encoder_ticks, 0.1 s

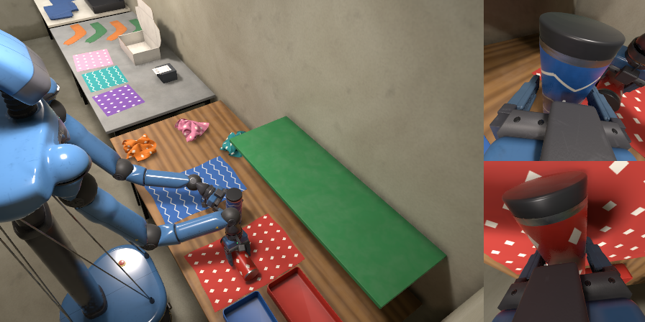R joints 19 20 83 -17 -97 -112, 529 -438 32, 0 -31 -95, 100 -1 0, 75. L joints -34 28 56 60 -27 -65, 619 -254 99, 50 -81 -31, -85 -53 0, 94. Torso joints 672. Base. Camera 139 -1033 1348, 38 58 -72, 85 -53 2
2264,2274,2994,1854,948,779,75,1660,2371,2686,2727,1742,1311,94,672,0,0,2048

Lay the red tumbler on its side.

2264,2273,2978,1855,962,782,70,1658,2390,2651,2748,1751,1287,94,672,0,0,2048
